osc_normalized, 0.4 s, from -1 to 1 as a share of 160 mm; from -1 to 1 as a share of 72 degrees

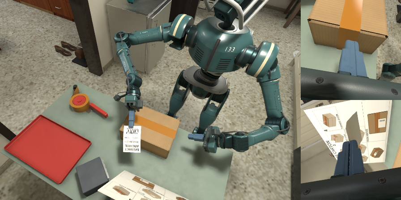R 596 -163 210, 81 47 -36, -38 -5 -92, 0. L 464 84 141, 11 -85 -51, -99 -12 0, 0. Base. Camera 910 78 893, -55 -28 -79, -51 86 6

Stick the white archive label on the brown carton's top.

[-0.203, -0.013, -0.012, 0.039, -0.053, 0.209, 1.00, 0.000, 0.000, 0.000, 0.000, 0.000, 0.000, 1.00, 0.000, 0.000, 0.000]
